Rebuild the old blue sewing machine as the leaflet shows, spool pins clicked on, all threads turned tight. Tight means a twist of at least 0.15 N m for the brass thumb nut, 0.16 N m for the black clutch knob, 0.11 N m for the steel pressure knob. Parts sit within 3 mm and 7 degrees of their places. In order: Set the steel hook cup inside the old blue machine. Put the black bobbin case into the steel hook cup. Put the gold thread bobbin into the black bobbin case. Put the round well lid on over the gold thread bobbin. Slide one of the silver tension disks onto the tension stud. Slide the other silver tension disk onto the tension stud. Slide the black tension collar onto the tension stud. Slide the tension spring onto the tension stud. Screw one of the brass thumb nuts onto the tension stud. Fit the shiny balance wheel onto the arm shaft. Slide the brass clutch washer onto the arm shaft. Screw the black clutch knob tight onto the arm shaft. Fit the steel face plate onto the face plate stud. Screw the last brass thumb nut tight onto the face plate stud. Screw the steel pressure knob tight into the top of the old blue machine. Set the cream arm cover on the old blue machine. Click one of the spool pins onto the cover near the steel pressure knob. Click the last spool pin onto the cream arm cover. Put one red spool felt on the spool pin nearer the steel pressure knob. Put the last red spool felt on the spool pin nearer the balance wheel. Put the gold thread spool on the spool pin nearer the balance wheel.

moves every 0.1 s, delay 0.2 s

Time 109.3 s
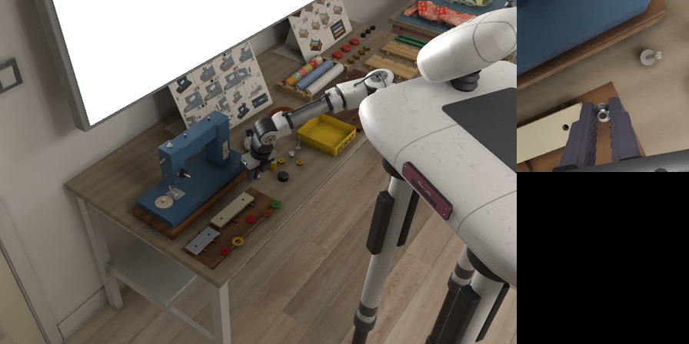C542 R492800580477596517575506566013e590715588

R481488484512497514500
R481488484512497514500
R481488484512497514500
R482487485513498514500
R482487485513498514500
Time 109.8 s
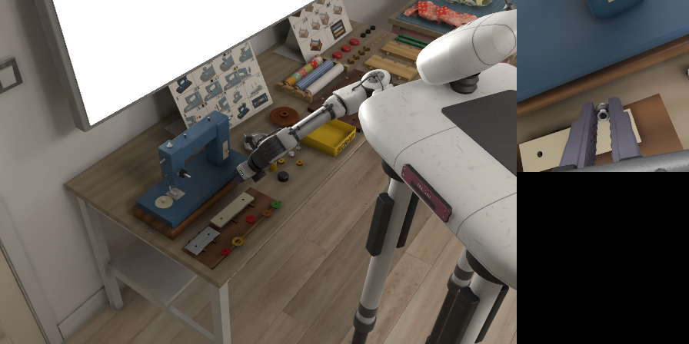C542 R482793571453581535569509572013e587716588

R482487484513498514500
R482486484513498513500
R482486484514498513500
R482486484514498513500
R482486483513499513500
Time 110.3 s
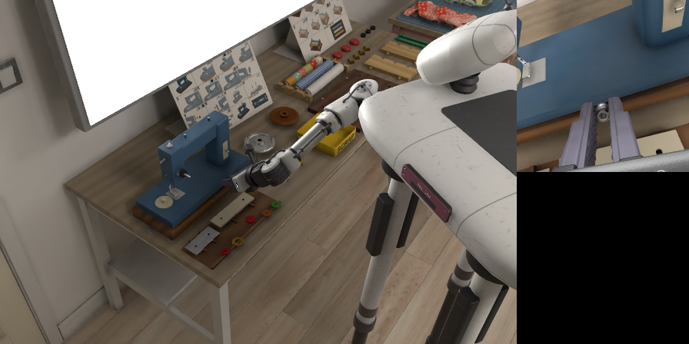C542 R472786563434557549564509576013e579724587

R482484482513499514500
R482484480514499514500
R481483479514499513500
R479484479513499512500e466507484
R478486486511500511500e470504485
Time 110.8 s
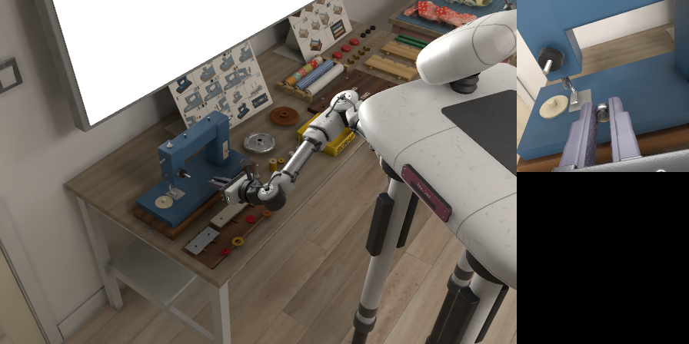C542 R463778553422525558560505580013e565732582

R478489493509500509500e477502488
R486495498
R495498500502500501500
hold
hold
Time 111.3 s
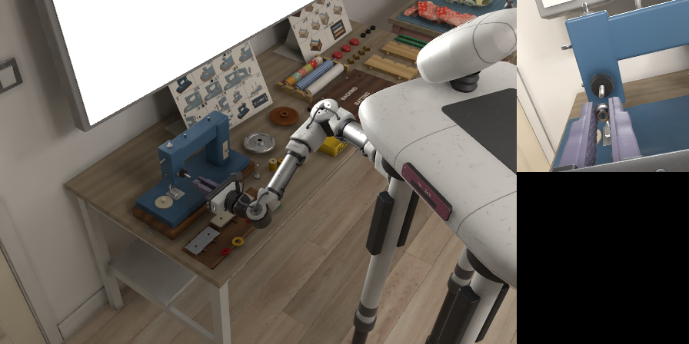C542 R452771547420501560560501580013e552734576

hold
hold
hold
hold
hold
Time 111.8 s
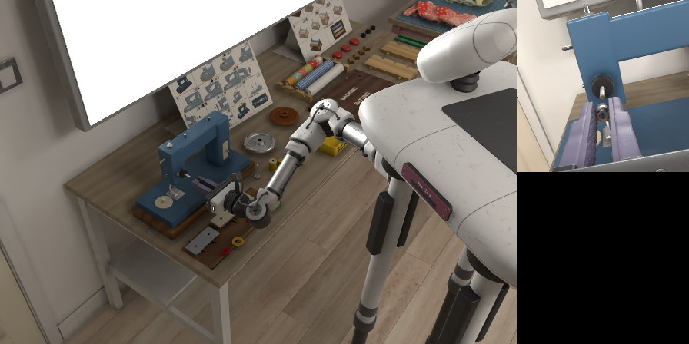C542 R452771547420500560560500580013e551734576

hold
hold
hold
R493499506
R486498510
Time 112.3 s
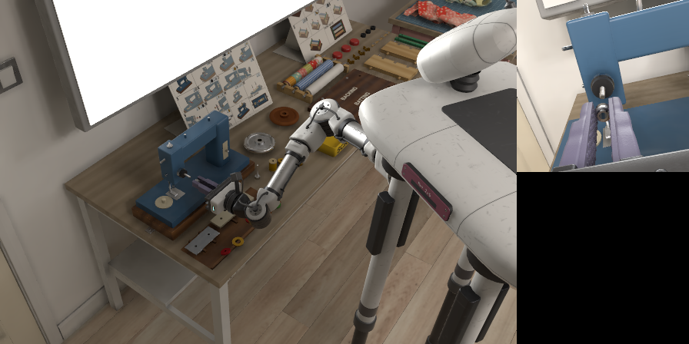C542 R452771547420500560560500580013e551734576

R487498509
R492499505
hold
R499500501
hold
